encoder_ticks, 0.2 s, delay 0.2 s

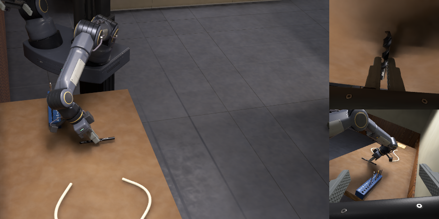R joints -14 -17 -11 141 85 50 30, 320 -50 310, 44 89 -7, 83 -38 40, 110. L joints 14 60 -11 44 142 -86 -54, 550 495 28, -35 39 -85, -69 -72 -4, 9. Torso joints 487. Camera 1645 1285 1158, -73 -34 -59, -47 88 7
1885,1852,1923,3657,3019,2615,2386,110,2207,2728,1925,2545,3662,1071,1439,9,487

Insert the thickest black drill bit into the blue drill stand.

1885,1852,1923,3657,3019,2615,2386,110,2133,2566,1902,2807,3629,1238,1678,0,487
